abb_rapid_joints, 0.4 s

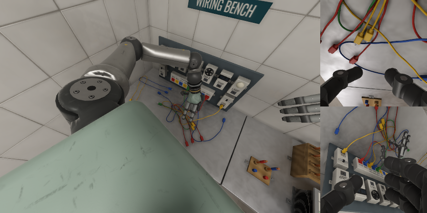R joints 131 41 -108 110 -58 37 23, 503 -74 1298, 5 44 -89, -87 46 18, 27, tips 0 -23 145, 23 21 146, 0 21 146, -23 21 146. L joints 74 53 -86 104 -66 6 -33, 494 170 986, -3 -41 -91, 99 10 -8, 27, tips 0 23 145, 23 -103 129, 0 -22 147, -23 -101 131. Torso joints 857. Base. Camera 100 53 1570, 35 42 -84, 77 -64 0
T_ROB_R: MoveAbsJ [130.9,40.6,-108.1,109.6,-57.9,36.5,22.5], vmax, fine, tool0;
T_ROB_R: g_MoveTo 26.8;
T_ROB_R: Set_thumb [0.0,-23.1,144.8];
T_ROB_R: Set_index [23.0,21.5,146.3];
T_ROB_R: Set_middle [0.0,21.5,146.3];
T_ROB_R: Set_ring [-23.0,21.5,146.3];
T_ROB_L: MoveAbsJ [74.3,52.6,-86.5,104.1,-66.1,5.5,-33.5], vmax, fine, tool0;
T_ROB_L: g_MoveTo 27.1;
T_ROB_L: Set_thumb [0.0,23.3,145.4];
T_ROB_L: Set_index [23.0,-102.7,129.0];
T_ROB_L: Set_middle [0.0,-21.5,146.7];
T_ROB_L: Set_ring [-23.0,-100.7,130.9];
Set_torso [857.3];
Set_base [0.0,0.0,0.0];

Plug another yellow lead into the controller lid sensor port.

T_ROB_R: MoveAbsJ [130.9,40.7,-108.1,109.8,-57.9,36.5,22.6], vmax, fine, tool0;
T_ROB_R: g_MoveTo 26.7;
T_ROB_R: Set_thumb [0.0,-23.0,144.4];
T_ROB_R: Set_index [23.0,21.6,146.3];
T_ROB_R: Set_middle [0.0,21.6,146.3];
T_ROB_R: Set_ring [-23.0,21.6,146.3];
T_ROB_L: MoveAbsJ [69.4,47.1,-91.2,92.0,-60.9,12.2,-60.5], vmax, fine, tool0;
T_ROB_L: g_MoveTo 27.9;
T_ROB_L: Set_thumb [0.0,23.6,145.4];
T_ROB_L: Set_index [23.0,-103.1,128.2];
T_ROB_L: Set_middle [0.0,-21.4,146.7];
T_ROB_L: Set_ring [-23.0,-103.9,127.7];
Set_base [0.1,0.0,0.0];
